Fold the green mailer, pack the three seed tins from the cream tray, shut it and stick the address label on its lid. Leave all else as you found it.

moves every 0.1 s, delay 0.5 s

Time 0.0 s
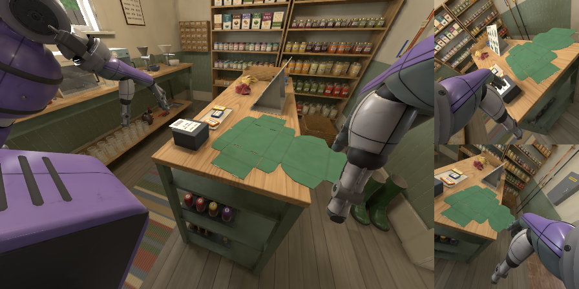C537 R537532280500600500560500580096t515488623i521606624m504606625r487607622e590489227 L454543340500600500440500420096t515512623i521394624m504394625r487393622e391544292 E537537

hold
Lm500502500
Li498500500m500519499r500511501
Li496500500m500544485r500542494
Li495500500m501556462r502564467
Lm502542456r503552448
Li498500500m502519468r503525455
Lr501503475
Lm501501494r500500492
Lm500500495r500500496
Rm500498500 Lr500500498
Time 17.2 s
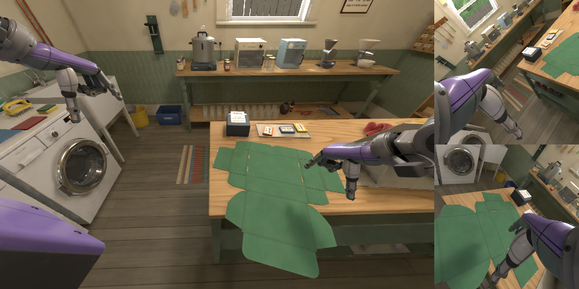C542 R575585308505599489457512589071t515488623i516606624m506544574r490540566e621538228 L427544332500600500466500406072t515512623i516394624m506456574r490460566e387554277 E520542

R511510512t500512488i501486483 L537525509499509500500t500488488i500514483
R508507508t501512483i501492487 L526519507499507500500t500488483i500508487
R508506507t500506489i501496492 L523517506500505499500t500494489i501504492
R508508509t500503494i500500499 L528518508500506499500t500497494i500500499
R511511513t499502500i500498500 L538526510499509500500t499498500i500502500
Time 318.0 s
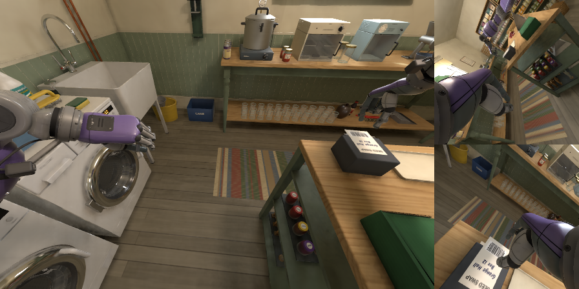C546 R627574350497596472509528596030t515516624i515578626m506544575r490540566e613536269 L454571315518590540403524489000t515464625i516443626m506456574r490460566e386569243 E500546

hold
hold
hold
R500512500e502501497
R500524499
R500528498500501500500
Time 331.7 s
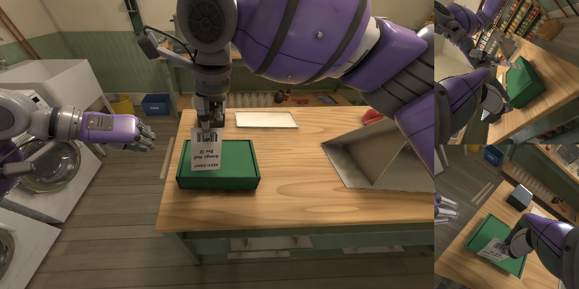C546 R494559316500593463500537593000t515540624i517549625m506545562r490543556e568520300 L454570315518590540404524489000t515464625i516443626m506456574r490460566e386568243 E500546

R504515508498511492500e489492501 L501500500
R503514512496507495500e491495501 L508502500
R501513516495502498500e491501502 L515504499
R501515517494500500500 L519506499500501500500
R500516516493500500500 L519505499
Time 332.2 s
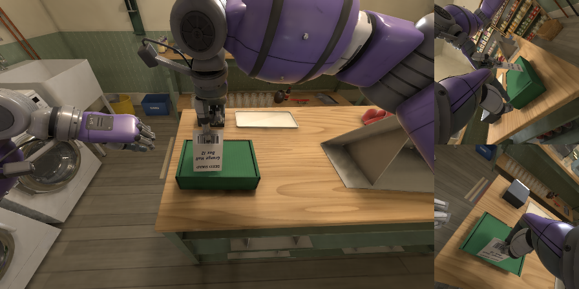C546 R495563318503592461513538592000t515540624i517549625m506545562r490543556e565516300 L454570315518590540404524489000t515464625i516443626m506456574r490460566e386568243 E500546

R500517514493500500500 L518505499
R500518513493500500500 L518505499500501499500
R500519511494500500500 L518505499
R500520509494500500500 L518505499
R500521506495500500500 L518505499500501500500
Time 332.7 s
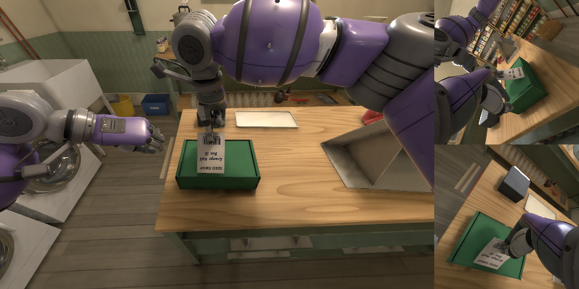C546 R496570324505588453521545587000t515540624i517549625m506545562r490543556e561517301 L460572314518590539403523489000t515464625i516443626m506456574r490460566e388570246 E500546

R500519504497500500500 L519505499
R500512502498500500500 L526505499
L532505500
L534505500
L533506500
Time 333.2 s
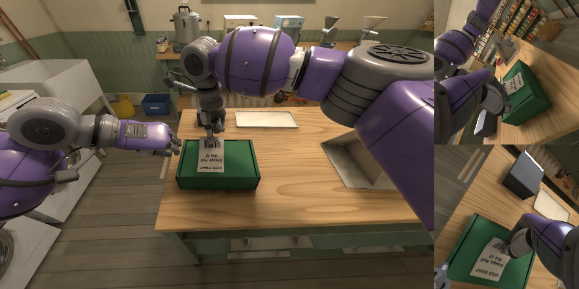C546 R496581330505580441521557579000t515540624i517549625m506545562r490543556e555526302 L471575314519590539403524491000t515464625i516443626m506456574r490460566e394574252 E500546

L531511500
L527515500
L515513499
L504509499
L500508500
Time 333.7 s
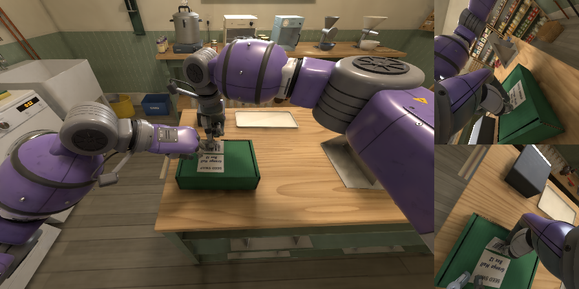C546 R496584331505579439521559578000t515540624i517549625m506545562r490543556e554528303 L486578314519590539403524491000t515464625i516443626m506456574r490460566e402579259 E500546

L500509501
L500509501
Lt504504501
Lt506505502
Lt507506502
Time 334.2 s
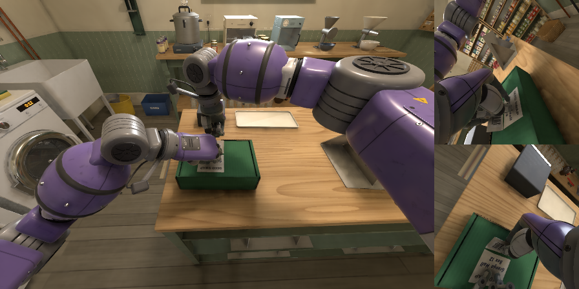C546 R496584331505579439521559578000t515540624i517549625m506545562r490543556e554528303 L496583314519590539403524491000t513463624i516443626m506456574r490460566e410584263 E500546

Lt507507502
Lt508508503
Rt505516494i503484493 Lt509508503
Rt502505498i501494498 Lt509509503
R500500500t500499500i500501500 Lt510509503
R500499500t500499500i500501500 Lt510510503
R500498500t501499500i500503500 Lt511510503
R500498500t501499500i499507502 Lt511511503
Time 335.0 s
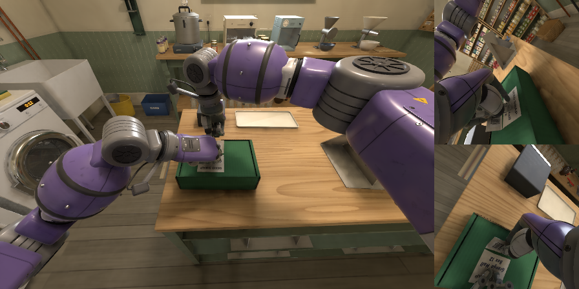C546 R496584331505579439521559578000t515540624i517549625m506545562r490543556e554528303 L495584314519590540403524491000t512461623i516443626m506456574r490460566e410584262 E500546

R500498500t501496499i499512501m500500502r500499502 Lt512511503
Rt500489499i498519499m500499506r500499505 Lt512512503
Rt500492500i498520497m500498507r500499505
Ri497519497m500500503r500499505 Lt513513503
Ri497517499m500498504r500499505 Lt513513503
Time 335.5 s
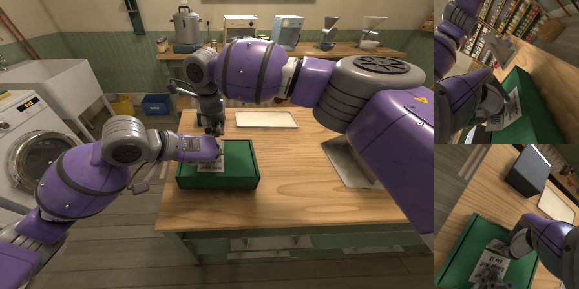C546 R496584331505579439521559578000t515536625i517549625m506545562r490543556e554528303 L496584314519590540403524491000t513461623i516443626m506456574r490460566e410584262 E500546

R502499506i497516501m500499504r500499504 L500509500t513514503
Ri497513502r500499503 Lt513514503
Lt514514503
Ri497511503m500501501
Ri497512504m500501501 Lt514514502
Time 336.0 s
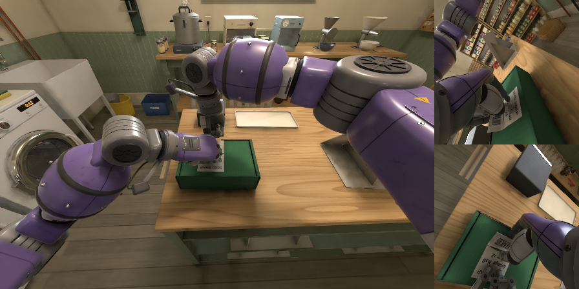C546 R496583330506579439521559578010t515528624i516562622m506543569r490542561e554528303 L496584314519589541403525491000t513462624i516443626m506456574r490460566e410584263 E500546

Lt514515502
Ri498512504m500501501
Rt500497500i498515503m500501501 Lt514515503
R501500504t500494500i498519502
R501495508i498521501 Lt515515503
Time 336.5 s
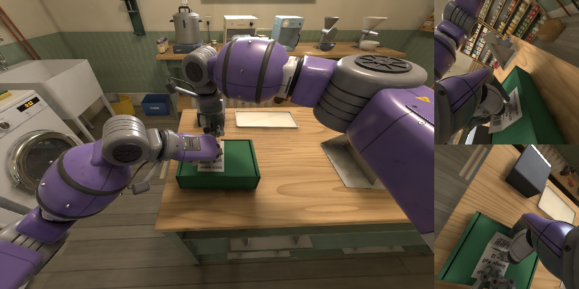C546 R496583330505579439521559578011t515528625i515566622m506542572r490540566e554527303 L496583314519589541403525492000t514463624i516443626m506456575r490460566e410584263 E500546

R500491510i498520500
R500490511
R500488511i500505500e493490499
R499487510i502492500 Lt515515503
R507478503503497501500i502486500 Lt514515503
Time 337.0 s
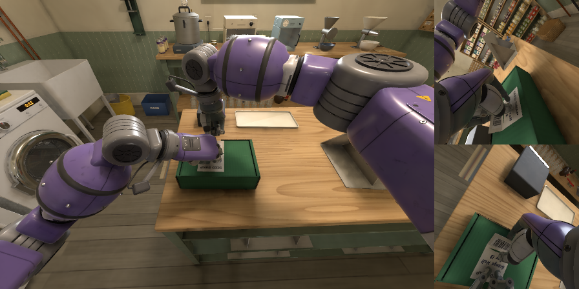C546 R496582331505579439521558578015t515525625i515568626m507543574r490540566e554527303 L496583314519589541403525492000t514463624i516443626m506456575r490460566e410584263 E500546

R521464493506493503500i502487499
R538463484509489505500 Lt513516503
R550475477512485507500i500497500
R557482473514483507500e582495471 Lt512516503
R559485472515482507500e581499459
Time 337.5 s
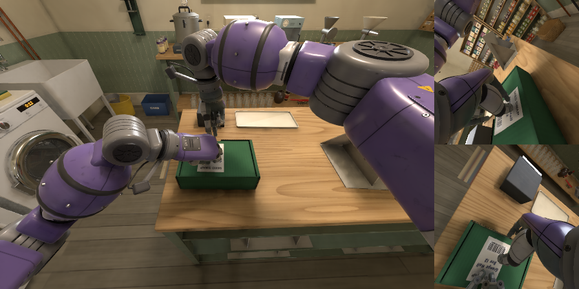C546 R496576337505579439521558578028t515522625i514585626m507544574r490540566e550523303 L496584314519589541403525492000t515464624i516443626m506456575r490460566e410584263 E500546

R558486472514482507500e575506451
R558486472514482508500e570509440 Lt511516503
R542490480510487505500e547509452
R518496491504494502500
Lt511516502
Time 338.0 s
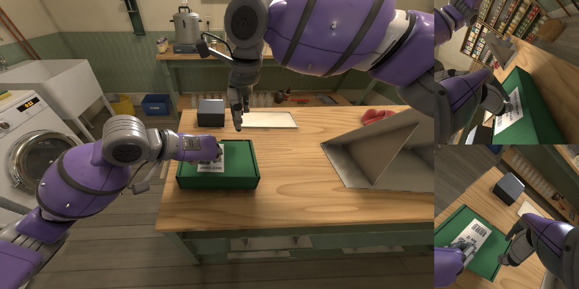C546 R517561328509590458497542591021t515522625i515572626m507544574r490540566e582517294 L496583314519589541403525492000t515464624i516443626m506456574r490460566e410584262 E500546

R499501502
Lt510516503
hold
hold
R500501502 Lt509516503
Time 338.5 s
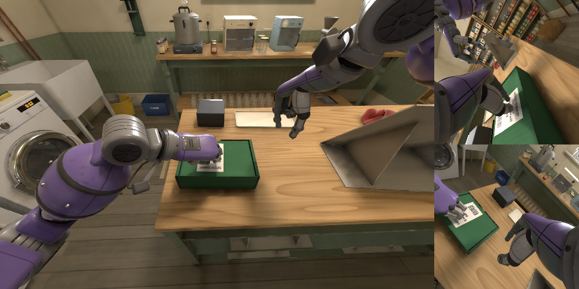C546 R540555317506598481469520593021t515522625i515572626m507544574r490540566e611520271 L496583314519589541403525492000t514464625i516443626m506456574r490460566e409584263 E500546

Lt509516503
hold
hold
L499500506497501500500t509515503
L499491513494501500500
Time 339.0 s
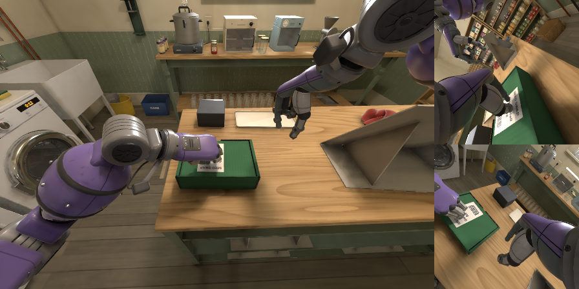C546 R541555317507598481469520593021t515522625i515572626m507544574r490540566e611520271 L496583314519589541403525492000t514464624i516443626m506456574r490460566e410584263 E500546

L498492522491502499500t505513502e511492519
L499496530488503498500t499502500
L500500534487504499500t494490498
L500502532488503499500t493487498
L500505519493501499500t495489498
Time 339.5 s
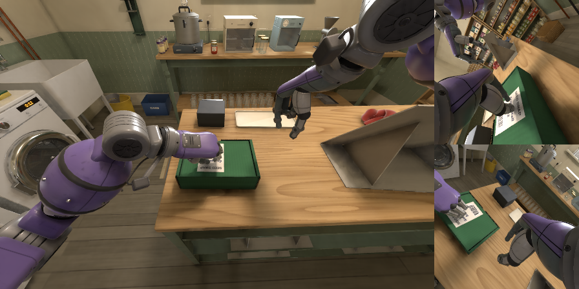C546 R541555317507598480469521593021t515522625i515572626m507544574r490540566e611520271 L496582315519590538403524492005t520469626i516443626m506456574r490460566e410584264 E500546

L500508506498500500500
L500510500
L500510500
L500509500
hold
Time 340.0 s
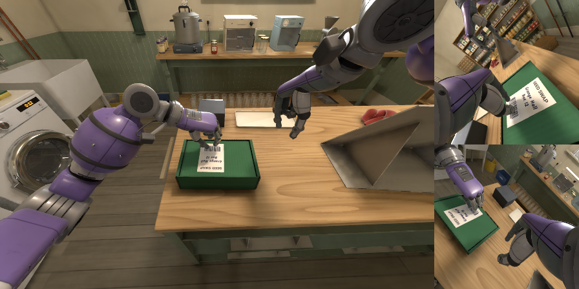C546 R541555317507598480469521593021t515522625i515572626m507544574r490540566e611520271 L496581330523596517403524492003t516468626i516443626m506456574r490460566e418578276 E500546

Lt501503501
hold
Lt501504501
hold
L500504500t501507501i500497500
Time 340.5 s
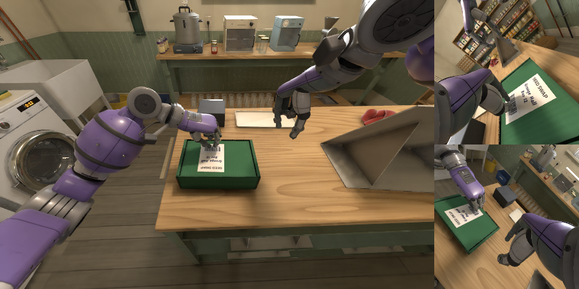C546 R541555317507598481469521593021t515522625i515572626m507544574r490540566e611520271 L495584331523596516403524491000t515462624i516443626m506456574r490460566e418579276 E500546

L494486498499498500500t501514501i499492500
L484467496498496501500t501523500i499486500
L470463491497493502500t500514500
L458471488495489503500t500505500
L452479487494488503500t500498500
L452482487494488503500
L452482487494488503500
L450481486494488504500
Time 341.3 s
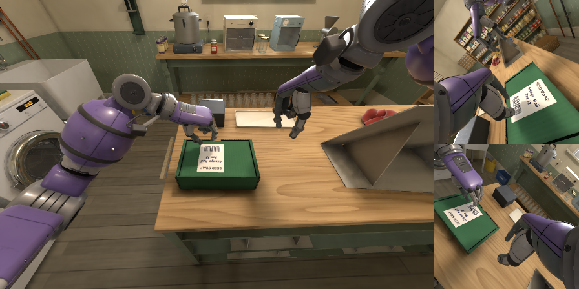C546 R541555317507598480469521593021t515522625i515572626m507544574r490540566e611520271 L490575329521597515404523487018t515478624i515433626m506456575r490460566e416576277 E500546

L450482486494488504500
L455484488495489503500
L472490492497493502500
hold
hold
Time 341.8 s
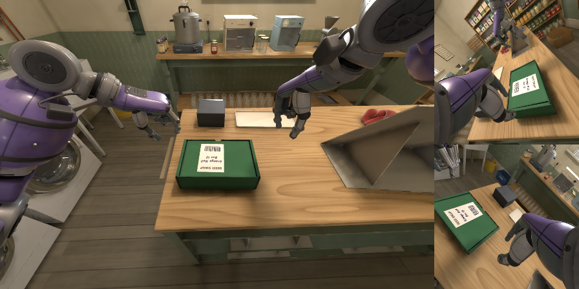C546 R541555317507598480469521593021t515522625i515572626m507544574r490540566e611520271 L464563322512599509408515463021t515478624i515428626m506456575r490460566e399567269 E500546

L500500501499500500500
R500500500
L500500500
hold
hold
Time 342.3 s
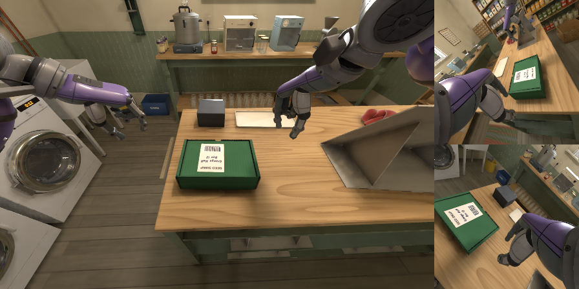C546 R541555317507598480469521593021t515522625i515572626m507544574r490540566e611520271 L449558317508600505414509450021t515478624i515428626m506456575r490460566e389559260 E500546

hold
hold
hold
hold
hold
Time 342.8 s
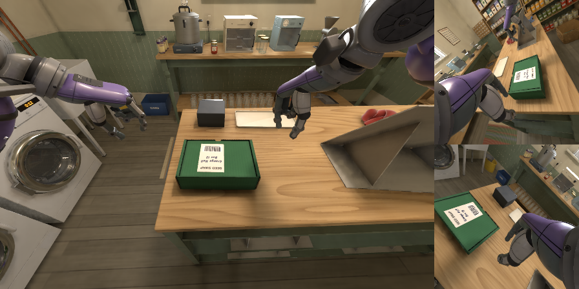C546 R541555317507598480469521593021t515522625i515572626m507544574r490540566e611520271 L448558317508600504414509450021t515478624i515428626m506456575r490460566e389559260 E500546

hold
hold
hold
hold
hold
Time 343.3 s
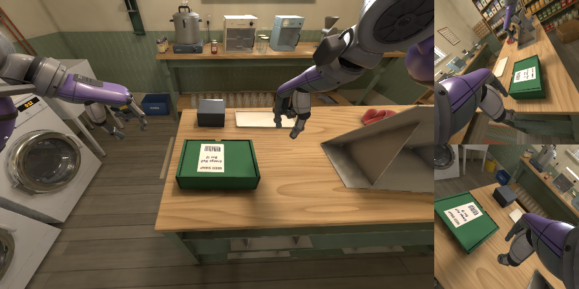C546 R541555317507598480469521593021t515522625i515572626m507544574r490540566e611520271 L448558317508600504414509450021t515478624i515428626m506456575r490460566e389559260 E500546

done
